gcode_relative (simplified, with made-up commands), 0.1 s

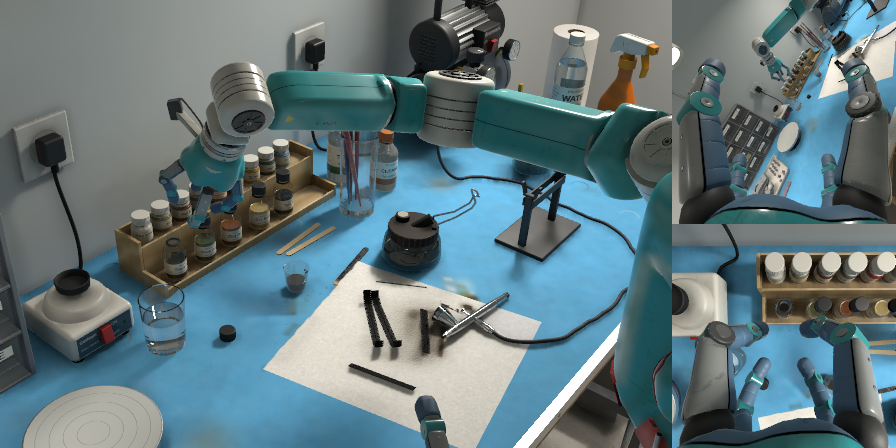R 590 -540 163, 33 -34 -88, -94 -6 -34, 44, tips 0 -28 123, 29 0 123, 0 29 123, -29 0 123. L 401 82 293, 12 -99 -7, -99 -11 -10, 126, tips 0 73 123, 73 0 123, 0 -73 123, -73 0 123. Camera 506 482 787, -9 -83 -55, -100 10 2

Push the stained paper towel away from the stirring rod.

T1 G91 G1 X-1.3 Y1.0 Z0.3 A0.0 B0.0 C0.0 S44.3
